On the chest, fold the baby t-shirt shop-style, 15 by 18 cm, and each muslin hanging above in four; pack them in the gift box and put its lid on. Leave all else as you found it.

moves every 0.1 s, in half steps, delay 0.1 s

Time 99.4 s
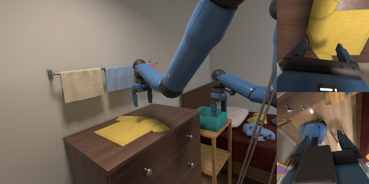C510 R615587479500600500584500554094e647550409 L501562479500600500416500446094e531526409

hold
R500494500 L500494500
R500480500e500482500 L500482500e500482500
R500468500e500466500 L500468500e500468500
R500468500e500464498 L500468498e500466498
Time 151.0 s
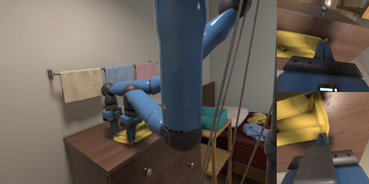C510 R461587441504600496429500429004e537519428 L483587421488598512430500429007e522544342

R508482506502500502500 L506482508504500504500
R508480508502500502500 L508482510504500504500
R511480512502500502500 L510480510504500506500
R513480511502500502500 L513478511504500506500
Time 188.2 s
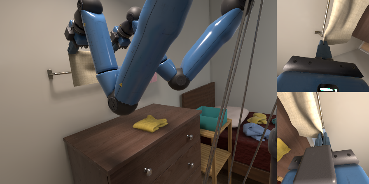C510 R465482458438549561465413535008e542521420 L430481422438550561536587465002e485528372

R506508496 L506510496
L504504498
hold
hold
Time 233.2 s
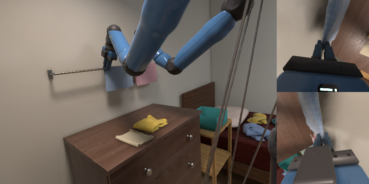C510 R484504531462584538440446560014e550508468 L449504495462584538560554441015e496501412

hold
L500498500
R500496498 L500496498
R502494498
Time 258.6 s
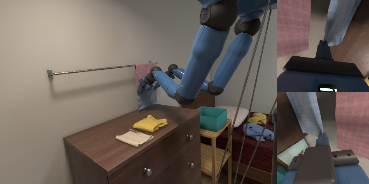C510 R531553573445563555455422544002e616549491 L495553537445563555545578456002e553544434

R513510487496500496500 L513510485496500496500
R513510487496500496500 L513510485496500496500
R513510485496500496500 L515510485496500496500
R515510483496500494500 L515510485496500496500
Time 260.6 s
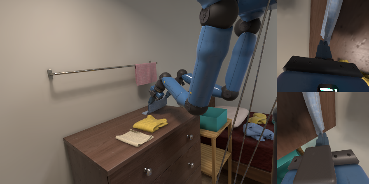C510 R549572555454577546445436554002e631556478 L513572519455577545554564446002e560552419

R519528481 L519526481
R519528481 L519528481
R519526479 L519526481
R519526481 L519526481
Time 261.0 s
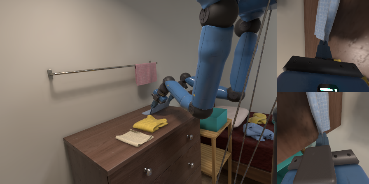C510 R553578551454576546445436554002e636557472 L517578515455577545554564446002e563554413

R517524483 L517524481
R515520483 L515522483
R515518483 L515518485
R515514485 L515516485
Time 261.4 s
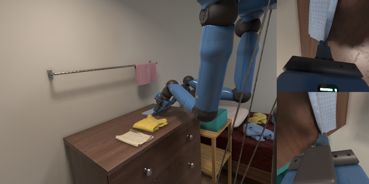C510 R557583547454577546445436554002e642558468 L521584511454577545554564446002e565556408

R515514485 L513512485
R513512487 L513512485
R513512487 L513512487
R511510487 L513510487
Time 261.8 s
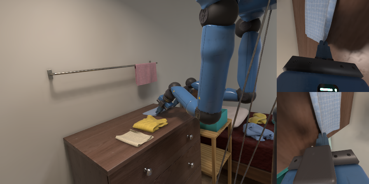C510 R560587544454576546445436554002e645558464 L525587507455577545554564446002e566557404

R511510487 L511510487
R511508487 L510508490
R510506492 L510506492
R506506494 L508506494
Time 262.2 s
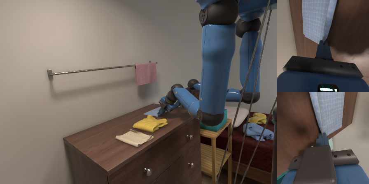C510 R563589541454576546445436554002e649558462 L527589505454577545554564446002e567557400

R504504496 L504504496
hold
hold
hold
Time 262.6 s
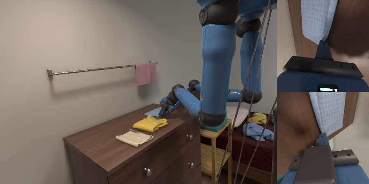C510 R564590540454576546445436554002e650558461 L528590504454576546554564446002e567557399

R500498500498500500510
hold
R500498500500500500500
hold
hold
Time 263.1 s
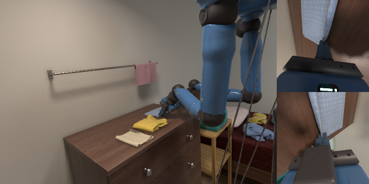C510 R564589540454577545446436554012e649558461 L528590504454577545554564446002e567557399

hold
R500500500500500500504
R500498500
R500498498500500500505
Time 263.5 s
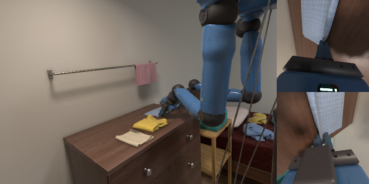C510 R564589540454576545446435554016e649558461 L528590504454577545554564446002e567557399

R500496500
R502494498
R504490496
R504488494498502500500
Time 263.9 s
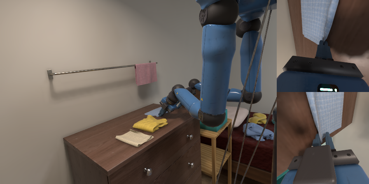C510 R564588540454576545446435554021e649558461 L528590504454577545554564446002e567557399

R506484494
R508484494498504502500
R508486494498504502500
R504486496496504502504
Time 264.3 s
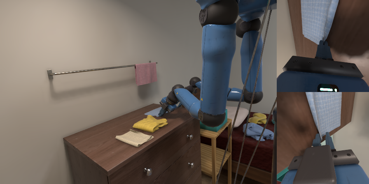C510 R566585538454577545448436556021e650558460 L528590504454577545554564446002e567557399

R498488498494506502500
R492488504492510502508
R486488509488512501500
R482488511484516501506
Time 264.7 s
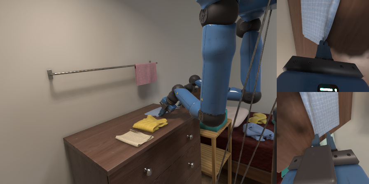C510 R565582539456578544452438562029e649558461 L528590504454577545554564446002e567557399

R479490513482518501500
R475490515478520499504
R471490517476524499500
R469490517476526497504
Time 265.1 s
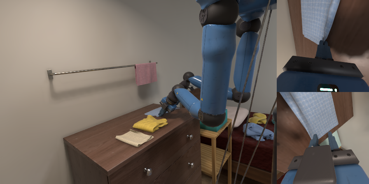C510 R560580542462585538463449577036e640558469 L528590504454577545554564446002e567557399

R467492516476526497500
R467492516478528497504
R469492515478528495500
R469494513478528495500
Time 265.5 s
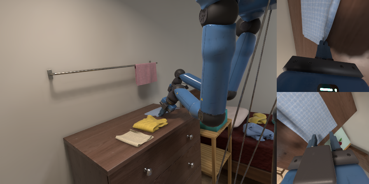C510 R552578545471591529480465591044e628555479 L528590504454577545554564446002e567557399

R469494512480528497500
R470496507482528497500
R470498503484530497500
R470500499486530495500
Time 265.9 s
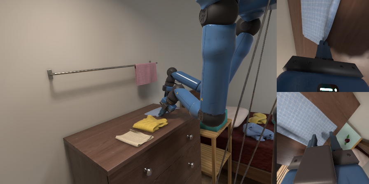C510 R546577547480596520500480598044e617550488 L528590504454577545554564446002e567557399

R468500496486530495500
R464502492486532497500
R461502488488532497500
R459502484488532495500
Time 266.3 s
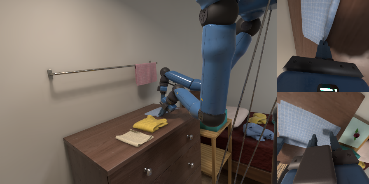C510 R538578546487598513523490597044e608545493 L528590504454577545554564446002e567557399

R457504482488534495500
R455506480490534494500
R455506476492532494500
R457506476494528494500
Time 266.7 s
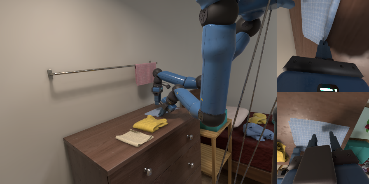C510 R528579542495600507547496588044e598539495 L528590504454577545554564446002e567557399

R459506474494526494500
R463506474494522496500
R467506476496516496500
R473506475500510498500
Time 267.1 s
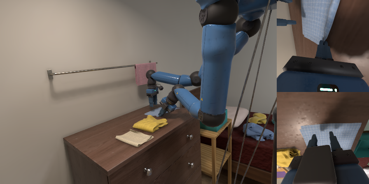C510 R520581536500600503563497578044e590532496 L528590504454577545554564446002e567557399

R475508475500508498500
R477510475500506498500
R475508473500506500500
R477510473500506500500
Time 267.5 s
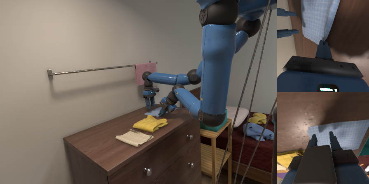C510 R514583530502600503567496574044e585529494 L528590504454577545554564446002e567557399

R479512473500504498500
R481510477502502498500
R485508481502502500500
R489508482500502500500
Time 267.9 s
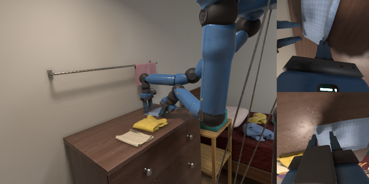C510 R509585525504600504569495572044e581526492 L528590504454577545554564446002e567557399

R493506488
R496502494500502500500
hold
R498498500500500500500
